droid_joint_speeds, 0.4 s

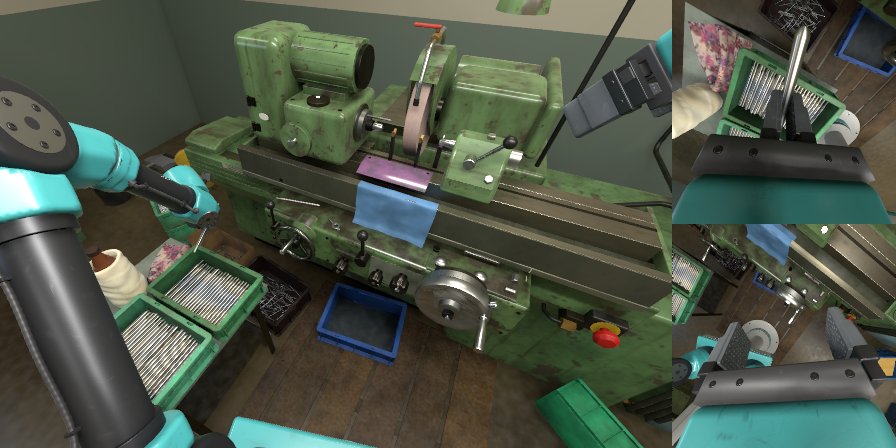R joints -34 -13 108 -26 63 -173, 416 -235 730, 54 18 -82, 44 -89 10, 94. L joints 21 29 116 -69 21 -142, 585 502 251, 28 15 -95, 0 -99 -16, 10. Camera 50 15 864, 69 13 -71, 18 -98 0

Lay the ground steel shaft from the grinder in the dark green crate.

[0.00, 0.00, 0.00, 0.00, 0.00, 0.00, 0.00, 0.29, 0.16, 0.01, 0.00, 0.14, -0.73, 1.00]
